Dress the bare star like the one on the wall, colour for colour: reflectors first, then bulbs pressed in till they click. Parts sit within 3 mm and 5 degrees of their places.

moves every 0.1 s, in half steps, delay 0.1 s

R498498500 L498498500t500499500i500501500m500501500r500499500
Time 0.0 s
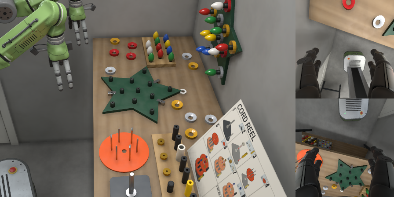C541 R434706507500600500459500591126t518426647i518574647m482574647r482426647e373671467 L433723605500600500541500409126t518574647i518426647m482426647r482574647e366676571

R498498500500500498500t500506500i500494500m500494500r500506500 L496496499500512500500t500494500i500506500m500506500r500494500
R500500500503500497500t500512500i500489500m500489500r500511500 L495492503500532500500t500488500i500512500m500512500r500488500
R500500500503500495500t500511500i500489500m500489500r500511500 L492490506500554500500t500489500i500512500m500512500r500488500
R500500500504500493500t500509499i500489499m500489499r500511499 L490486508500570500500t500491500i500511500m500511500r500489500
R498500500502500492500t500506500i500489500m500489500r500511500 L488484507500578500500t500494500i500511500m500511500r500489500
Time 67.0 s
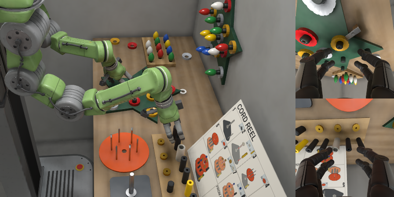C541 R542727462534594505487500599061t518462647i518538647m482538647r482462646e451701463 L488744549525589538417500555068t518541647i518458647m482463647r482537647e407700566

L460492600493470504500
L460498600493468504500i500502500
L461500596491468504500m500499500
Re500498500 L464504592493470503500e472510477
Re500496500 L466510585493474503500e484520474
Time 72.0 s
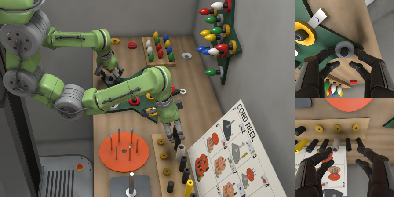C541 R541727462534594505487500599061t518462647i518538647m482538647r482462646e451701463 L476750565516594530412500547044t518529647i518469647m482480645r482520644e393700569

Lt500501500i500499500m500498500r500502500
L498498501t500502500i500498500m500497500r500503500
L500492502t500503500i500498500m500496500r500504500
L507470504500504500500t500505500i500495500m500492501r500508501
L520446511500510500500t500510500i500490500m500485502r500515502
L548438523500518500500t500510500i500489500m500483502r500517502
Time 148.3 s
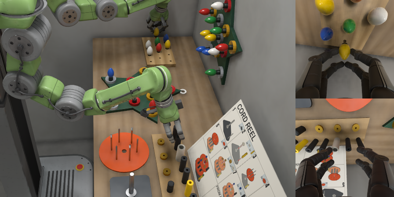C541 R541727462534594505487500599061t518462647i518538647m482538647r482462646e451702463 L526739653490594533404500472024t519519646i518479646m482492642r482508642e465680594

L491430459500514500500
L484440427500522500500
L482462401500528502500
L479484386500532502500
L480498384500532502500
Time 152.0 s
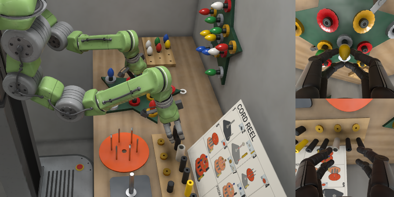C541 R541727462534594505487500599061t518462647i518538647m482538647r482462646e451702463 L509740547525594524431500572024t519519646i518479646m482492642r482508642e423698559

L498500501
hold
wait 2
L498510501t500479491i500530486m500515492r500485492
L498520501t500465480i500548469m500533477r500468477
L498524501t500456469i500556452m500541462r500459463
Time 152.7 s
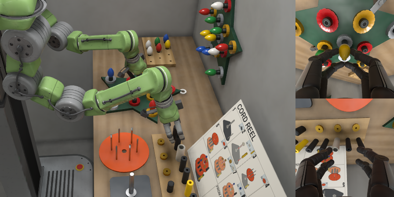C541 R541727462534594505487500599061t518462647i518538647m482538647r482463646e451702463 L509741547525594524431500572024t519519646i518479646m482492642r482508642e423698559

L498530501i500556453m500540463r500461464
Lt500456469i500557453m500540464r500460465
Lt500457470
L498518500i500556454
L498510501
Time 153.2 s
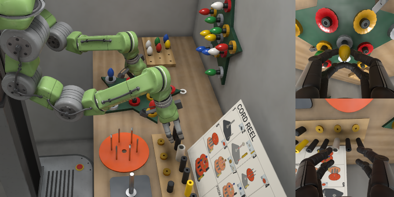C541 R541726462534594505487500599061t518462647i518538647m482538647r482462646e451702463 L509742547525594523431501572021t518518645i518481645m482496641r482504640e423698559

L498508501
hold
hold
L496500499
L498492500
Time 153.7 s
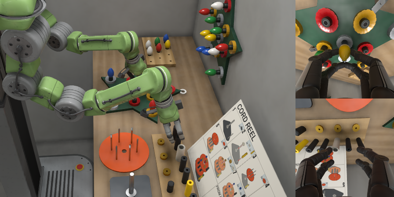C541 R541727462534594505487500599061t518462647i518538647m482538647r482462646e451702463 L509742547525594524431500572021t518518645i518481645m482496641r482504640e423698559

L498492500
hold
hold
L496496499t500465480i500547469m500533475r500468476
L498498500t500487495i500519493m500513493r500487493
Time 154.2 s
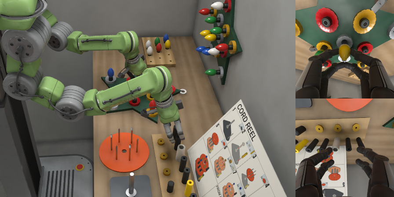C541 R542727462534594505487500599061t518462647i518538647m482538647r482462646e451702463 L509742547525594524431500572021t518518645i518481645m482496641r482504640e423698559

Lt500501500i500500501m500500501r500500501
Lt500501500i500499500m500499500r500501500
Lt500501500i500499500m500499500r500501500
L497496503t500501499i500498499m500499499r500501499
L504484519t500505500i500495500m500493501r500507501
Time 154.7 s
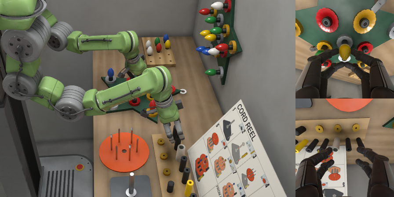C541 R541727462534594505487500599061t518462647i518538647m482538647r482462646e451702463 L510741547525594524431500572027t518521646i518479646m482493642r482507642e423698559

L511474542500498500500t500512500i500487500m500481503r500519503
L521472570500496500500t500510501i500489501m500479504r500521504
L526478592500496500500t500506501i500493501m500483504r500517504
L529486603500496500500i500499501m500490502r500510502
L531490604500496500500r500505501
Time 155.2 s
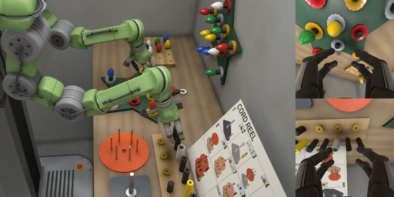C541 R541727462534594505487500599061t518462647i518538647m482538647r482462646e451702463 L514736562524594524429500571049t518532646i518467646m482472646r482528646e425697560

L531492604500494500500i500501500
L531492604
L531492604502496499500m500499500r500501500
L531492604502496499500
L531492604502494499500
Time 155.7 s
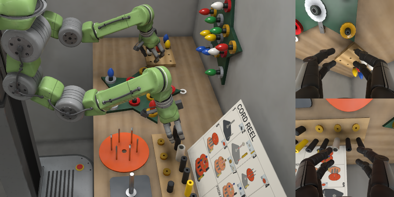C541 R541727462534594505487500599061t518462647i518538647m482538647r482462646e451702463 L523734589523594524427500568048t518532646i518468647m482469646r482531646e434696565

L531492604502494499500
L532494602502494499500
L531492604
L531492604500496500500
L531492604500494500500
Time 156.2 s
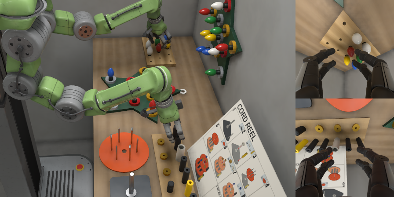C541 R541727462534594505487500599061t518462647i518538647m482538647r482462646e451702463 L531733616522594526424500565048t518532646i518468647m482468646r482531646e446693574

L532492602502494499500
L532494600502496499500
L531496597502496499500
L529502587500496498500
L521512560
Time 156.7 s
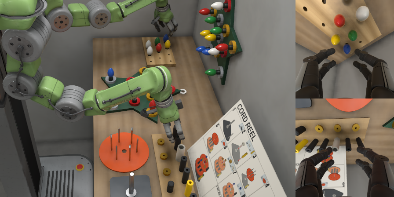C541 R541727462534594505487500599061t518462647i518538647m482538647r482462646e451702463 L540732642520594527421500561048t518532646i518468647m482468646r482531646e459686587

L514520530
L506516508
hold
L499498498
hold
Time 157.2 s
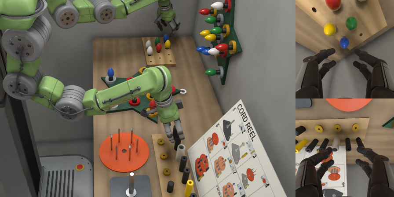C541 R541727462534594505487500599061t518462647i518538647m482538647r482462646e451702463 L543735648521594527421500561048t518532646i518468647m482468646r482531646e463683593

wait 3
L499498498
hold
hold
L499498498
hold
hold
L499524498t500495500i500506500m500505500r500495500
L499548498t500489500i500511500m500511500r500489500
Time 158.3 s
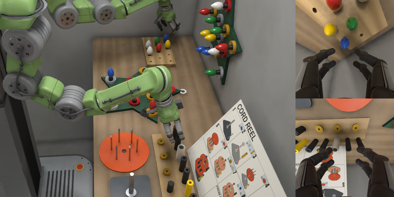C541 R541727462534594505487500599061t518462647i518538647m482538647r482463646e451702463 L543735648521594527421500561048t518532646i518468647m482468646r482531646e463684592

L499550498t500488500i500512500m500512500r500489500
L499532498t500490500i500511500m500511500r500489500
L499516498t500497499i500506499m500505499r500495499
Lt500494498i500510497m500509497r500491497
Lt500491497i500514495m500511496r500489496
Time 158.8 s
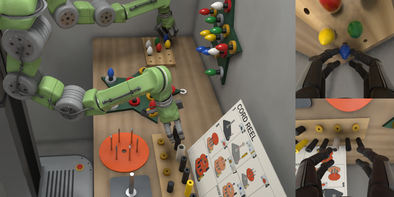C541 R541727462534594505487500599061t518462647i518538647m482538647r482462646e451702463 L543745647521594527421500561025t518520647i518479647m482481646r482519646e463687592

hold
L498494500t500490497i500514495m500507498r500493498
L498488500
L498482500r500499500
L498478500
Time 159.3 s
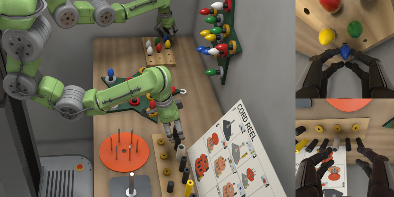C541 R541727462534594505487500599061t518462647i518538647m482538647r482463646e451702463 L543744648521594527421500561023t518519646i518480646m482493642r482508642e463686592

L499474498
L499470498
L499464498
L497456497
Re502498500 L488440481500502500500e496496491
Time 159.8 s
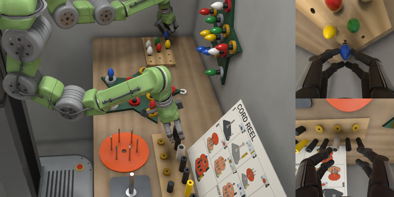C541 R541727462534594505487500599061t518462647i518538647m482538647r482462646e451702463 L543738647521594527421500561023t518519646i518480646m482493642r482508642e463684592

L477430458500506500500
L463442428500510500500
L452466405500512500500
L445490393500514502500
L446502389500514502500
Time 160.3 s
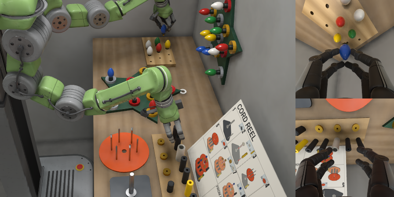C541 R541727462534594505487500599061t518462647i518538647m482538647r482462646e451702463 L537724635523594526424501565023t518519646i518480646m482493642r482508642e455687585

L447510391500514502500
L447512391500514502500
L445512391498514501500
L445510391498514501500
L445510393498514501500
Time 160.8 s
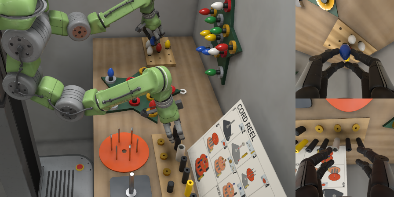C541 R541727462534594505487500599061t518462647i518538647m482538647r482462646e451702463 L523726607526594524433500574023t518519646i518480646m482493642r482508642e438694571

L445510391500514502500
L445512391498514501500
L445512393498514501500
L445512393498514501500
L445512391500514502500
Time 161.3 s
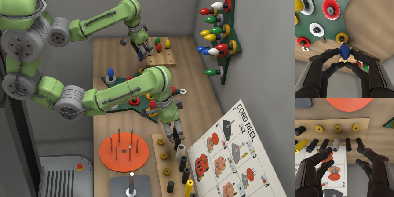C541 R541727462534594505487500599061t518462647i518538647m482538647r482462646e451702463 L511728582528594520441500581023t518519646i518480646m482493642r482508642e420696563

L445512391500514502500
L445512393498514501500
L446514397498514501500
L450518404498514501500
L466524435498510500500
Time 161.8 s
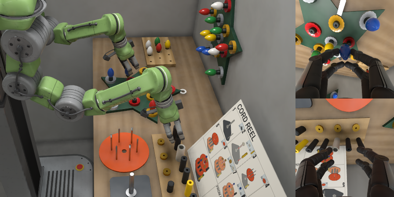C541 R541727462534594505487500599061t518462647i518538647m482538647r482462646e451702463 L497731552530594517453499588023t518519646i518480646m482493642r482508642e408695564

L483530467
L492524490
L497510497
hold
hold
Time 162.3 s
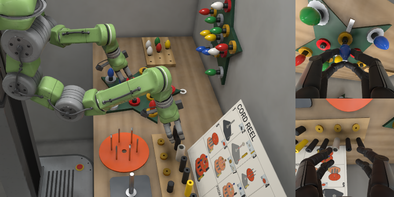C541 R542727462534594505487500599061t518462647i518538647m482538647r482462646e451702463 L492736543531594515456500590023t518519646i518480646m482493642r482508642e405696566

L496506501
L496514501
L496520501
L498520500
L498514500
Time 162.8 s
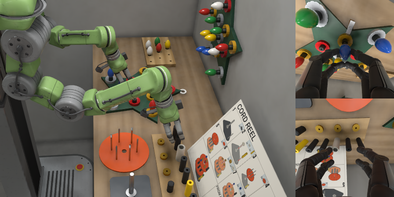C541 R541727462534594505487500599061t518462647i518538647m482538647r482462646e451702463 L492739543531594515457500590023t518519646i518480646m482493642r482508642e405697566

hold
hold
hold
L498508500t500479491i500529487m500515492r500485492
L498518500t500465479i500547469m500532476r500467476
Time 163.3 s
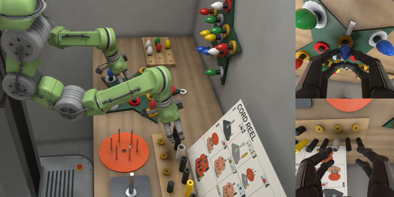C541 R541727462534594505487500599061t518462647i518538647m482538647r482462646e451702463 L492741543531594515457500590023t518519646i518481646m482493642r482508642e404697567

L498524501t500457469i500556452m500541462r500458462
L498528501m500540463r500460463
L498528500t500459471m500539464r500460464
L498526500m500539465r500461465
L498516501t501459473i500555454
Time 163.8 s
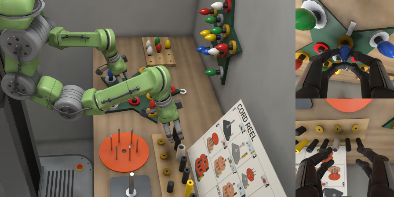C541 R541726462534594505487500599061t518462647i518538647m482538647r482462646e451702463 L492742543532594515456501590020t518517644i518481645m482496640r482505641e405698566

L498508501
L498508501
hold
hold
L496500501
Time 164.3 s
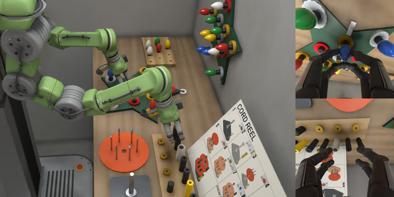C541 R541727462534594505487500599061t518462647i518538647m482538647r482462646e451702463 L492742543531594515457500590020t518518644i518482645m482496640r482505641e405698566

L496492501
hold
L498494500
hold
hold
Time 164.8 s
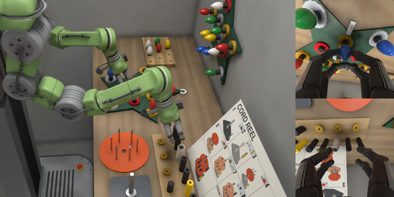C541 R542727462534594505487500599061t518462647i518538647m482538647r482462646e451702463 L492741543531594515457500590020t519518644i518482645m482496640r482505641e404697567

hold
hold
L498500501
hold
L498500501
hold
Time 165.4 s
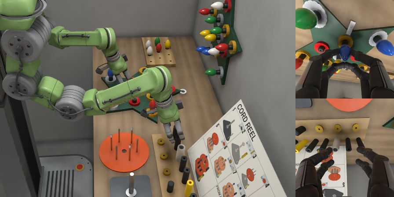C541 R541727462534594505487500599061t518462647i518538647m482538647r482462646e451702463 L492741543531594515456500590020t519518644i518482645m482496640r482505641e404697567

hold
L498488501t500462478i501551463m500535472r500465472
L498478501t500467483i501545471m500529479r500471479
L498474501t499472487i502539478m500523486r500477486
L498480501t499478491i502532485m500515492r500485492
L498490500t500483494i502524490m500508496r500492496
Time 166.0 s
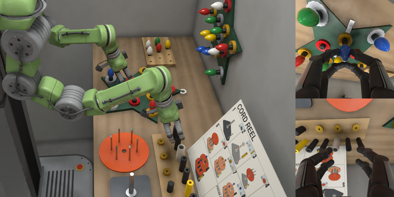C541 R541727462534594505487500599061t518462647i518538647m482538647r482463646e451702463 L492737544531594515457500590021t518519645i518482645m482495641r482505641e405696566

Lt500485495i502521492m500506497r500495497
Lt500486495i502519493m500504498r500496498
Lt500487496i502517494m500503499r500497499
Lt500488496i503516495m500502500r500498500
Li503515495m500501500r500499500
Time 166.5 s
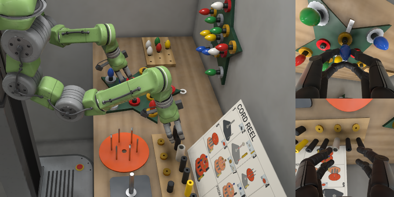C541 R541727462534594505487500599061t518462647i518538647m482538647r482462646e451702463 L492736543531594515456500590022t518520646i518481646m482494642r482507642e405696566

Lt500489496i503514495
L498508500i503514495m500500499r500499499
L498516500i503514495
L498520500i503514496
L498520500i503513495m500501500
